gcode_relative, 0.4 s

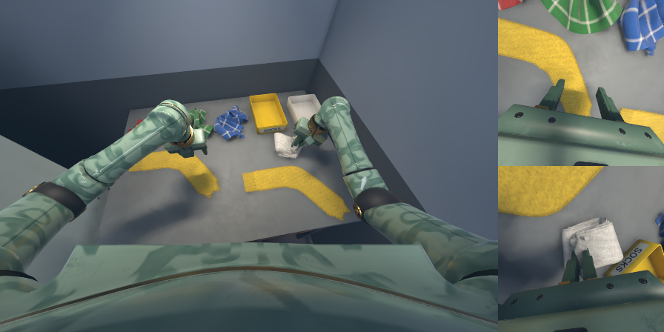R 536 -192 838, 10 31 -95, 31 90 32, 8. L 452 188 906, 25 5 -97, 18 -98 0, 60. Base. Head 0 60. Camera 123 0 1384, 50 0 -87, 0 -100 0

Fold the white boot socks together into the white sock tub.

T1 G91 G1 X-0.5 Y-1.6 Z0.7 A-2.0 B0.4 C-0.5 S12.7
